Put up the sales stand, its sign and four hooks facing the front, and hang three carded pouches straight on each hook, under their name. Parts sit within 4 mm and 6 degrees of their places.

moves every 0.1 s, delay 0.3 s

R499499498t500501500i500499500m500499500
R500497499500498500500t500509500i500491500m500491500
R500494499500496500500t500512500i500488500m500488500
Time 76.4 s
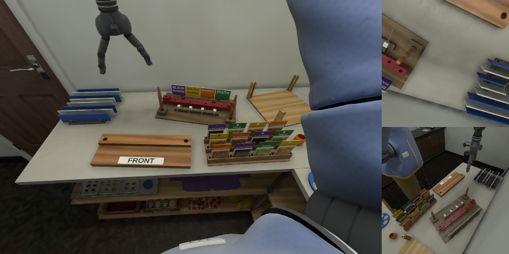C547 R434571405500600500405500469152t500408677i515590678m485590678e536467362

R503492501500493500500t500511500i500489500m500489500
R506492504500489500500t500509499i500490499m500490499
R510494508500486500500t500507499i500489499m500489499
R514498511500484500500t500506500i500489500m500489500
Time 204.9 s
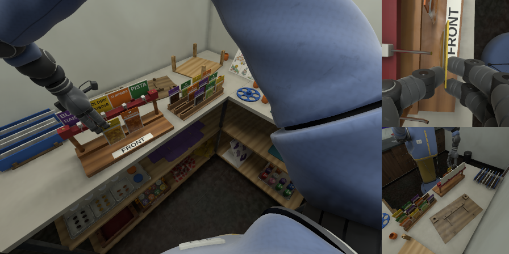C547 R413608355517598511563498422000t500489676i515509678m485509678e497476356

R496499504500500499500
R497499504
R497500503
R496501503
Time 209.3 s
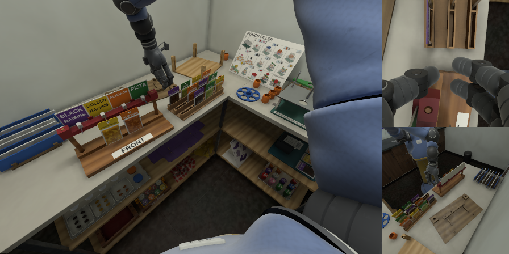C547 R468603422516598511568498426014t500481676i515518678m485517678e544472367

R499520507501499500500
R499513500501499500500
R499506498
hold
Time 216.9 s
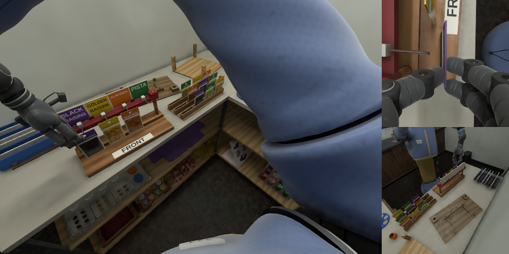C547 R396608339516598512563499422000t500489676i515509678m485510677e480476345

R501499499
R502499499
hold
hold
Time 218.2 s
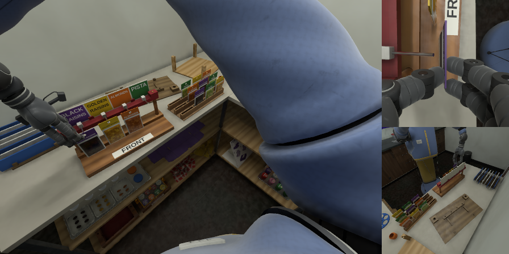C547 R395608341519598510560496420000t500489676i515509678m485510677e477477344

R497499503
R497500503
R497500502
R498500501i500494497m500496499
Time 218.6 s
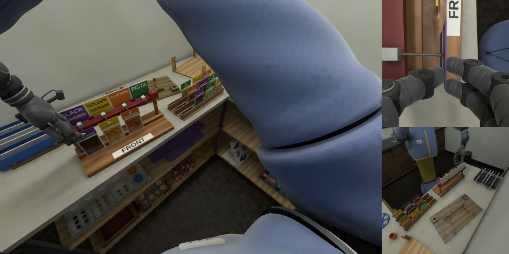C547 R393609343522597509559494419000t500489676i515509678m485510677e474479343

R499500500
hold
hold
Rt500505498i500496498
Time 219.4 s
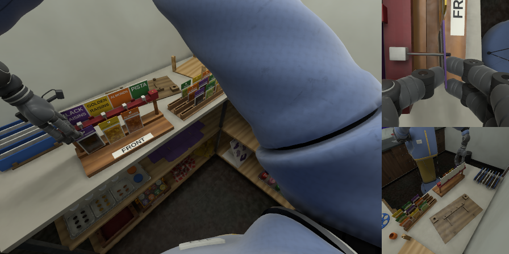C547 R391609345522597509559494419000t500489676i515508677m485510678e473480342

Rt500496500i500504500m500505500
Rt500495500i500506500m500505500
Ri500506500
Rt500497500
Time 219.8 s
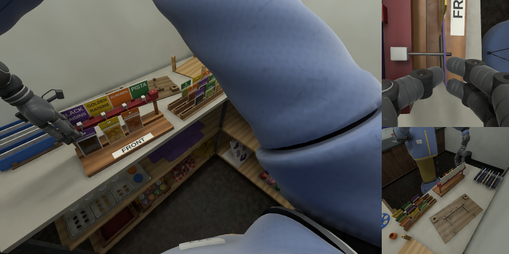C547 R391609345522597509559494419002t500487676i515510678m485512678e473480342

hold
R500497499
R500489499
R502480500
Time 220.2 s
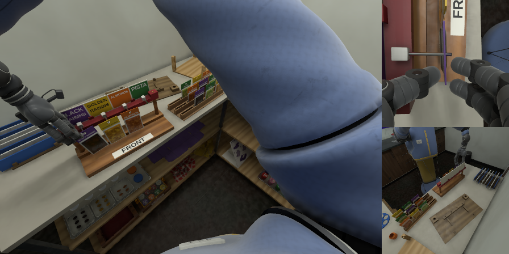C547 R391609345522597509559494419012t500482676i515517678m485517678e473480342

R507476504
R515477510500499500500e517483500
R527483519500498501500
R537487526500498501500
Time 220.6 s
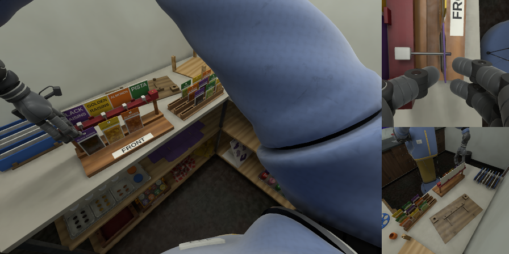C547 R392605345522597509559494420014t500481676i515517678m485517678e475477341

R543493531500498501500
R544497532
R544499532500498500500e540494518
R543500531501498500500e539494515
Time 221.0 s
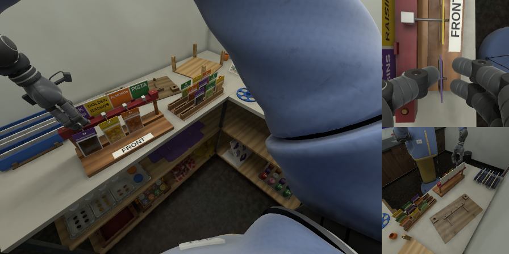C547 R402598353520597509561495421014t500481676i515518678m485517678e487470345

R544501531501499500500e539497515
R543502532500499500500e539499515
R544503533500499500500
R543503532501499500500
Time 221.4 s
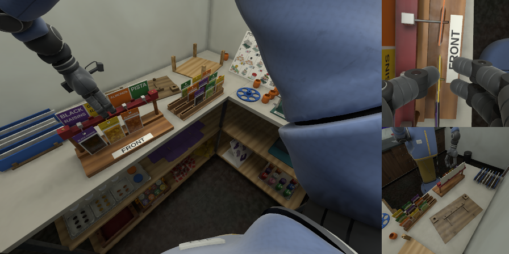C547 R422598367519598510563496423014t500481676i515518678m485517678e506467353

R543504532501499500500
R542504531e535502510
R543504531500499500500e534502508
R542504532e534503508
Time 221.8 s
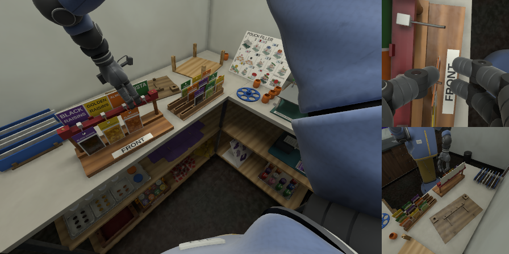C547 R441599382518598511565497424014t500481676i515518678m485517678e524466359

R542504532501499500500
R542504532
R542505532501499500500e541520515
R542505532501499500500e542523515
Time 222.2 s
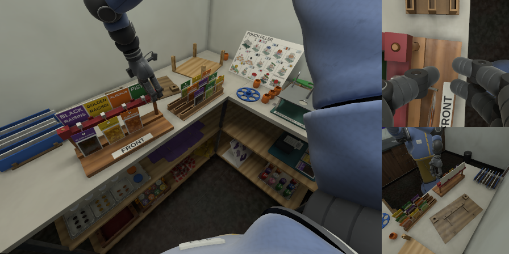C547 R460602396517598511566497425014t500481676i515518678m485517678e540467363

R543506533501499500500e536516509
R542506532501499500500e531510504
R541508531501499500500e535520509
R539510530501498500500e537528512
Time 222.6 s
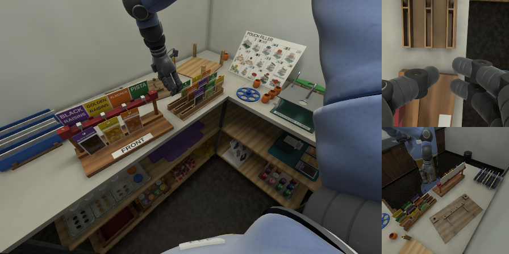C547 R480604411516598512567498426014t500481676i515518678m485517678e558473367

R535515527
R527517521501499500500
R514518511501499500500
R505516502501499500500
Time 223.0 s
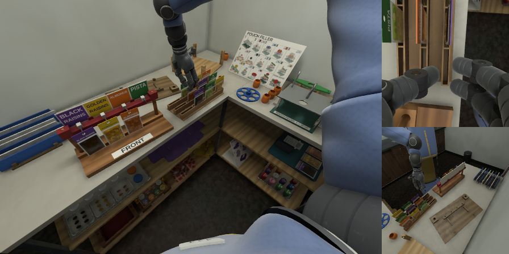C547 R498609425515598512568499427014t500481676i515518678m485517678e574480370

R500509499
hold
hold
hold
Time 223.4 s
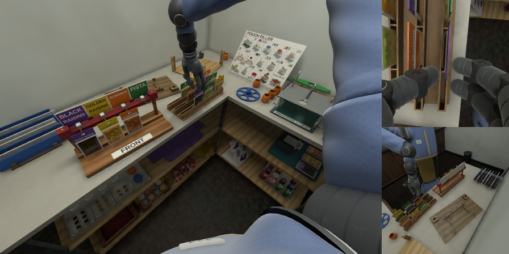C547 R506617431514598513570499428014t500481676i515518678m485517678e579486372

hold
hold
R498498498
hold
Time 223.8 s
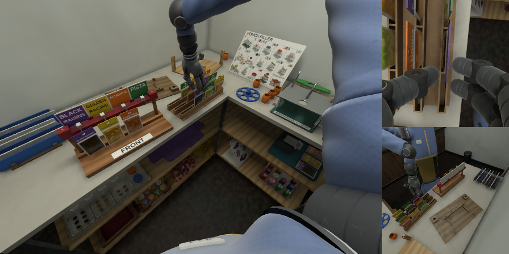C547 R506618431514598513570500428014t500481676i515518678m485517678e580487372

hold
hold
hold
hold
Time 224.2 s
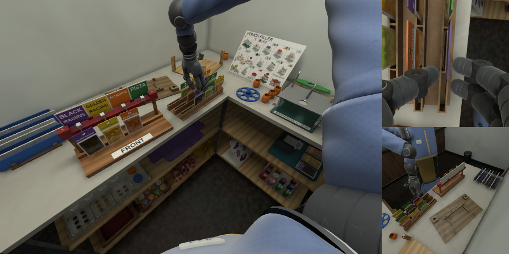C547 R506618431514598513570500428014t500481676i515518678m485517678e579487372

hold
hold
hold
hold
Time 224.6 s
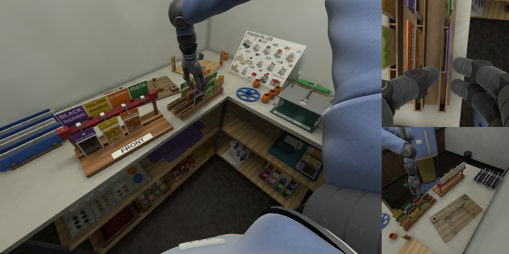C547 R506618431514598513570500428014t500481676i515518678m485517678e579487372

hold
hold
R500499498
R501504498
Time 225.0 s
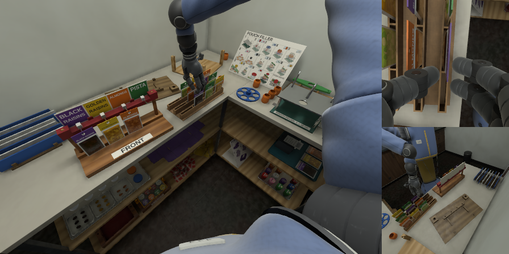C547 R506618431514598513570500428014t500481676i515518678m485517678e579487372

R502508498e507515506
R502510498e509520508
R500510499e507518507
R499506499501500500500
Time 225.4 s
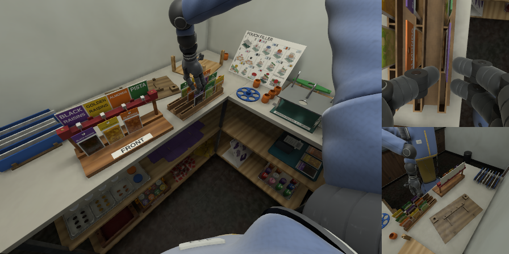C547 R506619431514598513570500428014t500481676i515518678m485517678e580487373

R499500498
hold
hold
Rt500503500i500497500m500496500
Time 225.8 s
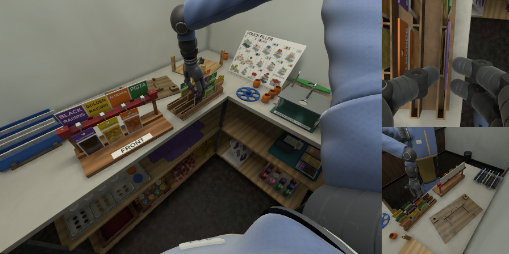C547 R506623431514598514570500428014t500481676i515518678m485517678e582493375

Rt500504500i500496500m500495500
hold
Rt500504500i500496500m500495500
Rt500504500i500496500m500495500
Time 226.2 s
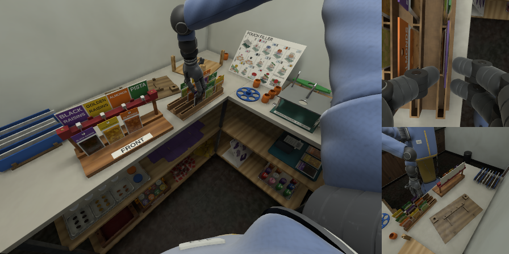C547 R506623431514598514570500428013t500482676i515517678m485517678e582493375

Ri500496500m500495500
Rt500504500i500496500m500496500
Rt500499501i500496501m500499500
Rt500501500i500499500m500498499
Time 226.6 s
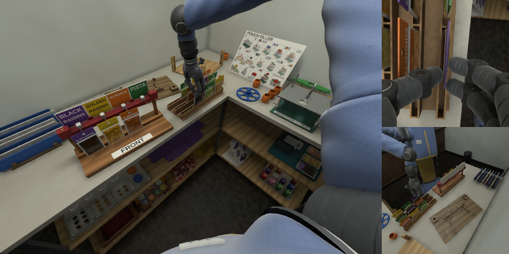C547 R506623431514598514570500428003t500487676i515512678m485511678e582493375

Rt500504498i500498499m500495498
Rt500509496i500496497m500493497
Ri500495497
R499497499t500509496i500494497m500493497
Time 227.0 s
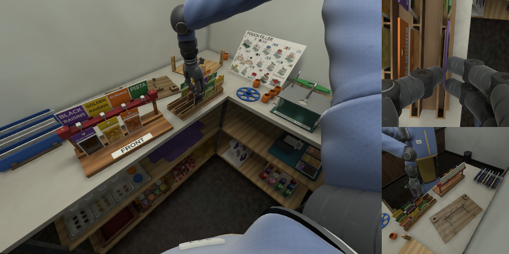C547 R506623431514598514570500428000t500488677i515510678m485509678e582493375

R499489499
R499479499i500495498
R499474498
R498472497
R492476490500499500500
R484479482500498500500
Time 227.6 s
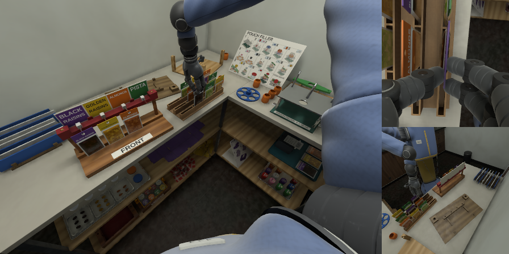C547 R506619431514598514570500428000t500489676i515509677m485508678e583491374

R475483473500498499500e484488498
R468488466500498499500e478489499
R463491462500498499500e476492501
R463494461499498500500e475495502
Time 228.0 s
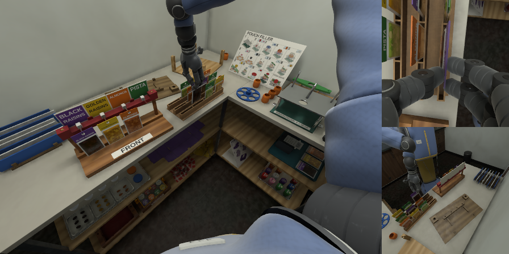C547 R503609427513598514571501429000t500489676i515509677m485508678e583486371

R462496460499498500500e472495502
R462498460499498500500e470497502
R462499461e469498502
R461500461500498500500e467499501
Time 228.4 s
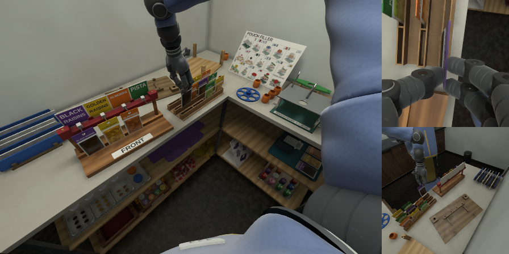C547 R488605412514598515573500432000t500489676i515509677m485508678e572481371

R460500461500498500500e461490495
R462501461499498500500e458483489
R461500461499498500500e460489491
R461502461499498500500e462499496
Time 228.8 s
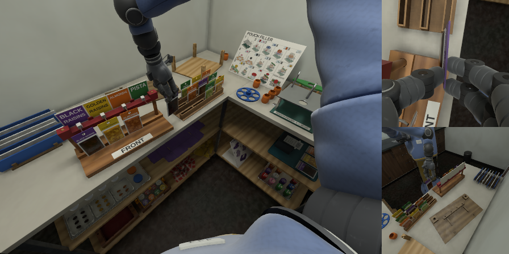C547 R471605395514598515575500434000t500489676i515509677m485508678e558478371

R462502462499498500500e463502497
R461502462500498501500e462503496
R461502461500498501500e461504495
R461501461499498500500e460504493
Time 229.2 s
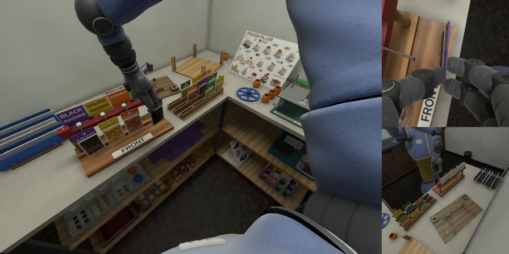C547 R454606379514598515577499436000t500489676i515509677m485508678e539473367

R461501462499498500500e459504491
R461501463500498500500
R460501463500498500500
R460501463500498500500
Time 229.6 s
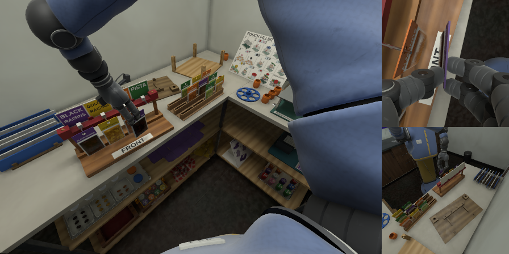C547 R437607362513598515579499438000t500489676i515509677m485508678e520473364

R458501465500498501500e459506483
R457501467499498501500e459506482
R460501474499498500500
R465501483500498500500
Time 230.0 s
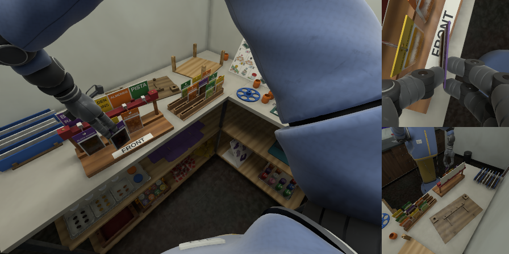C547 R419609347514598516580498441000t500489676i515509677m485508678e501475358

R473501495
R482499505500499501500
R492499505
hold
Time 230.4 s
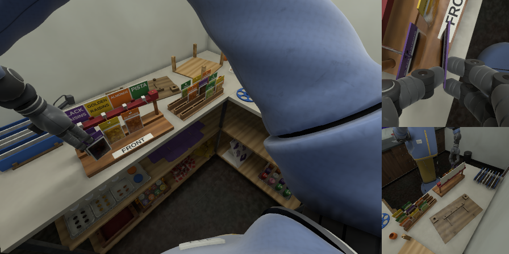C547 R402610336514598516582498443000t500489676i515509677m485508678e485478350

hold
hold
hold
hold
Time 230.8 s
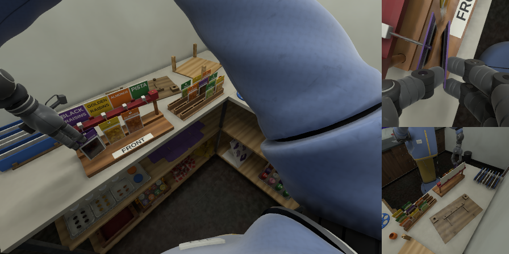C547 R397610337513598515583498444000t500489676i515509677m485508678e482479349

hold
R501499500
hold
hold
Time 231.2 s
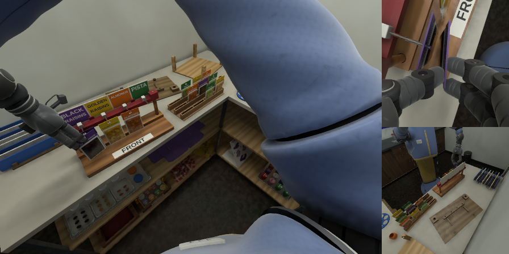C547 R397610338513598516583498444000t500489676i515509677m485508678e482479349

hold
R498499501499499499500
R497499504498499498500
R496500505498499497500
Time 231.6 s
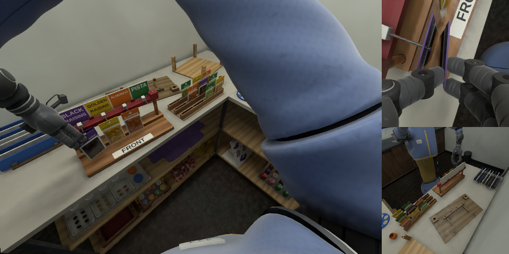C547 R398610338513598516583498444000t500489676i515509677m485508678e482479349

R496500505
R496499505499500499500
R497498504
R496499503
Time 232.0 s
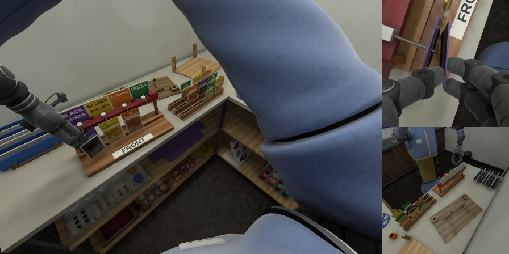C547 R396610339515598513583495445000t500489676i515509677m485508678e481480348

R496499503
R497500502
R498500502
R498500501
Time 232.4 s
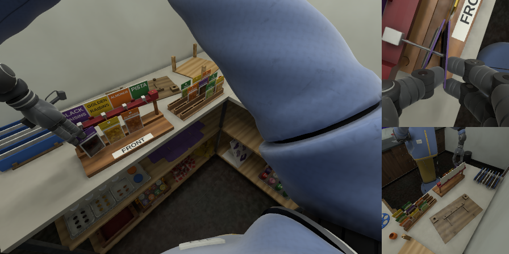C547 R395610342516598512583493445000t500489676i515509677m485508678e479480348

hold
hold
hold
Rt500507497m500494498
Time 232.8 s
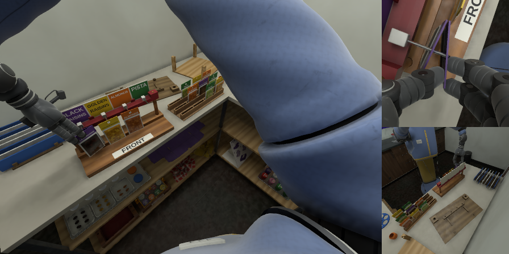C547 R394610343516598512583493445000t500489676i515509677m485508678e479481348

Rt500503499i500498499m500497499
Rt500499500i500501500m500501500
Rt500498500i500502500m500502500
Rt500497500i500503500m500503500
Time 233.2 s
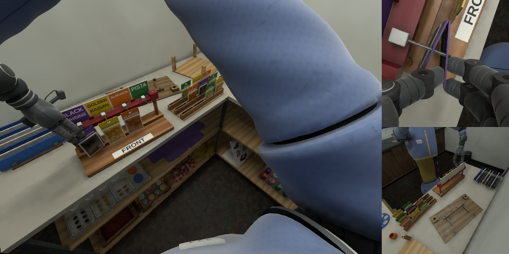C547 R393610343516598512583493445000t500489676i515509677m485508678e479481348

Rt500496500i500504500m500504500
Rt500494500i500505500m500507500
Ri500505500
hold
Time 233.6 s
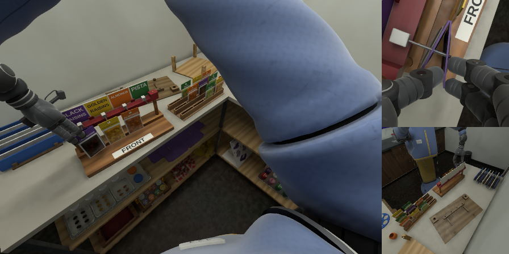C547 R393610343516598512583493445002t500487676i515511678m485510678e479481348

hold
R501498499m500501500
R501491499
R501482499
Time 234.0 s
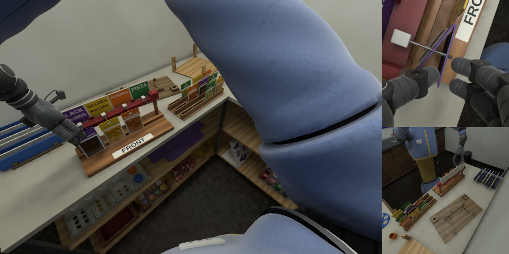C547 R393610343516598512583493445013t500481676i515517678m485516678e479481348

R504476503
R510476508500501500500e513485498
R520482518500502500500e521482500
R530488527501503500500e528478500
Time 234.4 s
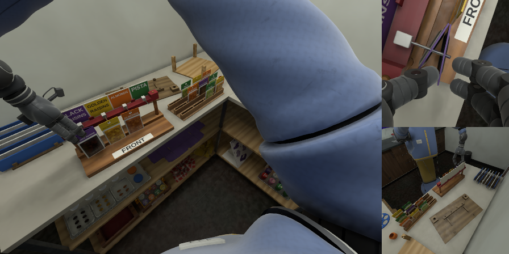C547 R394607343516598512583493445014t500481676i515517678m485517678e480479347

R537493532e534483508
R540496535500502501500e538492517
R541500536500502501500
R543501536501502500500
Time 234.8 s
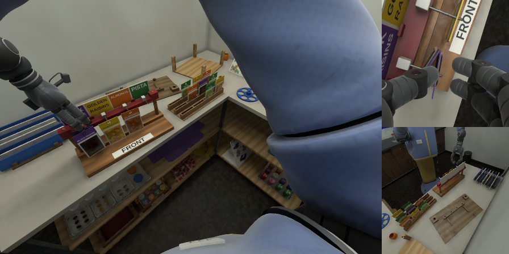C547 R402599351516598513582494443014t500481676i515517678m485517678e489470346

R541500534501502500500
R541500533501502500500
R541501534501502500500
R541501534500502500500e538507517
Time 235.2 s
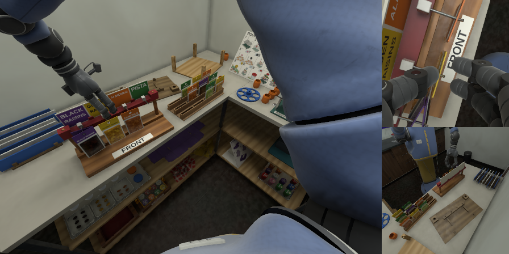C547 R420599367515598512580495440014t500481676i515517678m485517678e507467354

R541500534500502500500
R541500535501502500500
R540500535501502500500
R540501535501502500500
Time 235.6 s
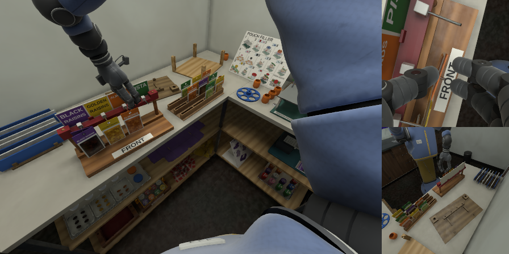C547 R439599382515598512578496438014t500481676i515517678m485517678e525468361

R539501535501502500500e529504506
R538502536501502499500e526504504
R537503537501502500500e526507505
R537504538501503500500
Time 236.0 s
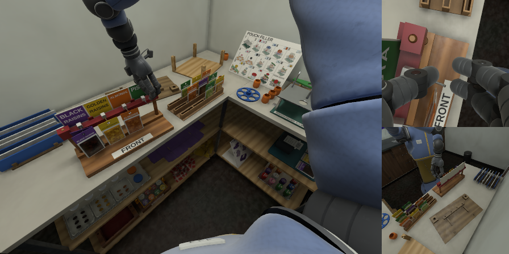C547 R457600398514598512577497436014t500481676i515517678m485517678e542470365

R537505538
R536508539502502500500e525519512
R534511539502502500500
R532514538501503500500e520525514
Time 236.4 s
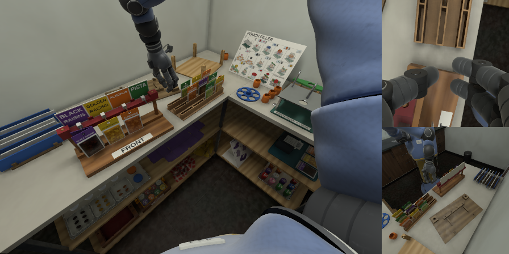C547 R474602415514598512574497433014t500481676i515517678m485517678e554472367

R527517534501503500500e520532517
R522521527501502500500e516530515
R513520516502502500500
R504517505
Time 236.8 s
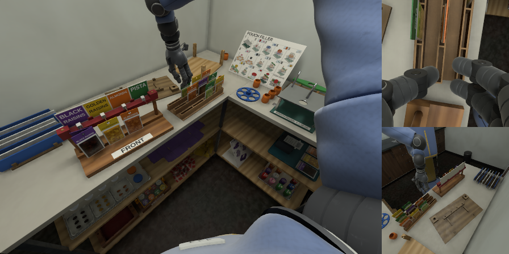C547 R490607433514598512572498430014t500481676i515517678m485517678e564480371

R500510500
hold
hold
hold
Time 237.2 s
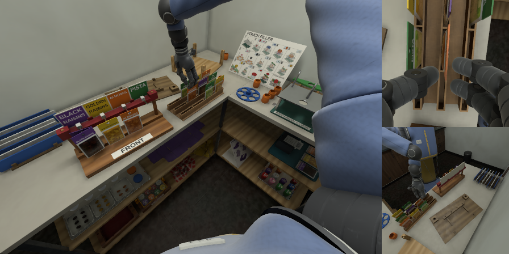C547 R496617441514598513570499428014t500481676i515517678m485517678e568489375

hold
hold
R498498498
hold
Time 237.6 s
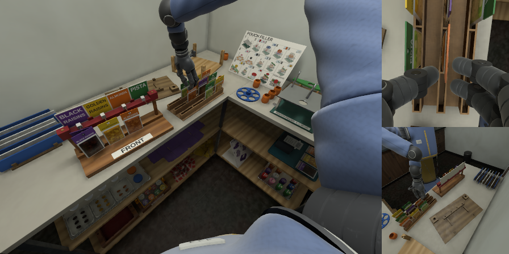C547 R497618441514598513570499428014t500481676i515517678m485517678e569490376

hold
hold
R500504499
R500509499
R501511498
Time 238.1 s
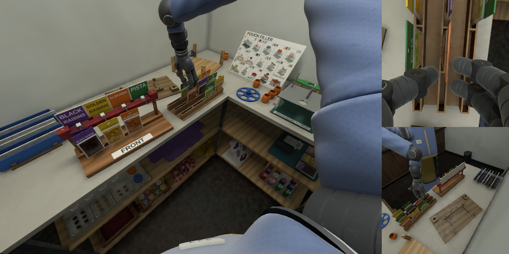C547 R496618441514598513570500428014t500481676i515517678m485517678e569490376

R501509498
R500504498
hold
hold
